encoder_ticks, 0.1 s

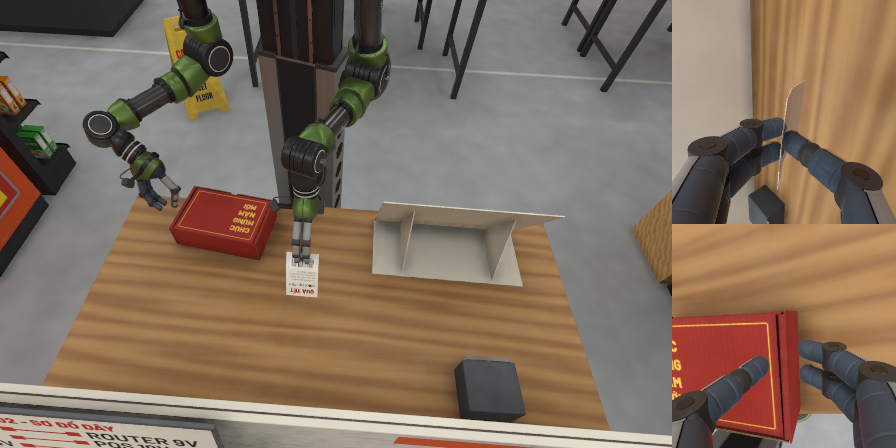R joints 21 -11 97 53 -104 61, 386 -201 133, 16 27 -95, 18 -95 -24, 24, tips 0 -21 145, 12 20 147, -12 20 147. L joints -5 -19 116 -4 -90 19, 444 233 193, 70 20 -69, -67 -15 -73, 0, tips 0 7 145, 12 -7 146, -12 -7 146. Torso joints 822. Base. Camera 878 457 955, -57 -19 -80, -35 94 2
2286,1919,3156,2646,861,2737,24,0,-21,145,12,20,147,-12,20,147,1992,1827,3363,2005,1021,2266,0,0,7,145,12,-7,146,-12,-7,146,822,0,0,2048

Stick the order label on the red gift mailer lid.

2286,1919,3156,2646,861,2736,24,0,-22,146,12,20,147,-12,20,147,1806,1819,3381,1993,1003,2428,0,0,2,143,12,-2,144,-12,-2,144,822,0,0,2048
